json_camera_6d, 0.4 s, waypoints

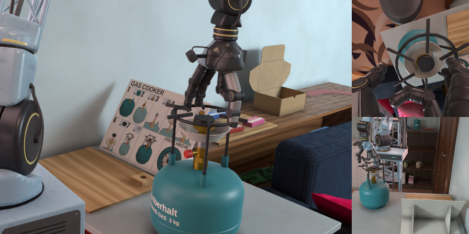R 103 -18 1259, -9 95 29, -45 -29 84, 143, tips 0 -74 176, 30 97 176, 0 92 176, -30 -25 119. Camera 1454, 7 -95 -30
{"arm": {"position": [0.103, -0.018, 1.259], "rotation": [-0.890, 0.056, -0.453, -0.448, -0.295, 0.844], "gripper": 0.143, "thumb": [0.000, -0.074, 0.176], "index": [0.030, 0.097, 0.176], "middle": [0.000, 0.092, 0.176], "ring": [-0.030, -0.025, 0.119]}}

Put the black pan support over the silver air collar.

{"arm": {"position": [0.067, -0.055, 1.211], "rotation": [-0.886, 0.055, -0.460, -0.455, -0.295, 0.840], "gripper": 0.148, "thumb": [0.000, -0.073, 0.176], "index": [0.030, 0.097, 0.175], "middle": [0.000, 0.098, 0.175], "ring": [-0.030, -0.025, 0.119]}}
